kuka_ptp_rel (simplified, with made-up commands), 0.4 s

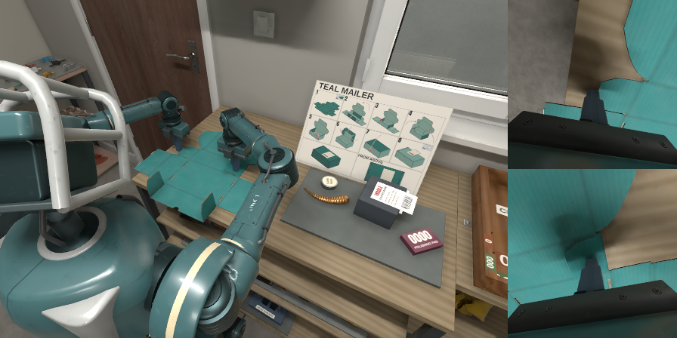R joints 97 5 -104 59 103 -82 58, 556 -16 19, -1 0 -100, -10 -99 0, 0. L joints 88 34 -89 65 88 -90 26, 582 253 12, -1 1 -100, -9 -100 -1, 0. Torso joints 258. Base. Camera -87 -375 701, 66 30 -69, 39 -92 -2

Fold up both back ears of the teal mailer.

R: PTP_REL {A1 -0.03, A2 0.04, A3 0.00, A4 0.05, A5 -0.03, A6 0.04, A7 0.01}
L: PTP_REL {A1 2.00, A2 -0.28, A3 -0.96, A4 0.04, A5 1.44, A6 -0.83, A7 0.34}
